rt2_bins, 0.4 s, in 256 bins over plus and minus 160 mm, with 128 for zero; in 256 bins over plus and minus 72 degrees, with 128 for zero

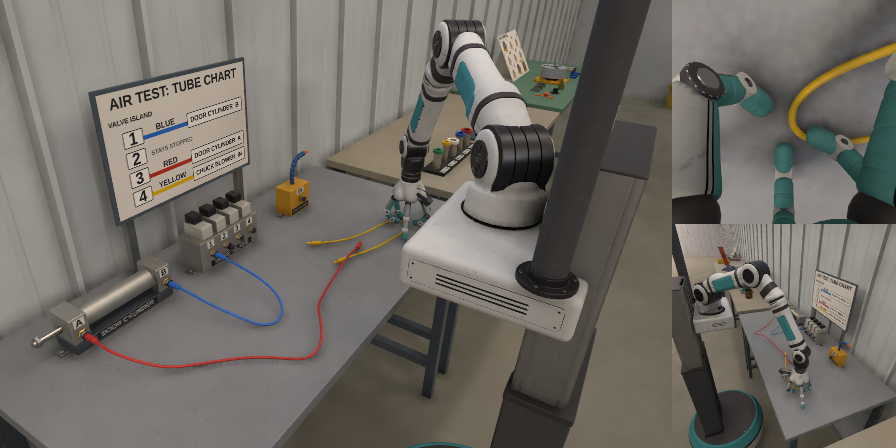R 420 -442 1, 0 0 -100, 100 6 0, 40, tips 0 -28 133, 113 -36 129, 17 22 132, -17 22 133, -108 -35 133. Base. Camera -104 882 771, 44 -75 -49, -85 -52 3

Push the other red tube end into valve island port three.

0 128 128 126 128 128 128 199 128 131 128 128 128 128 127 126 128 129 126 128 127 127 127 128 128 128
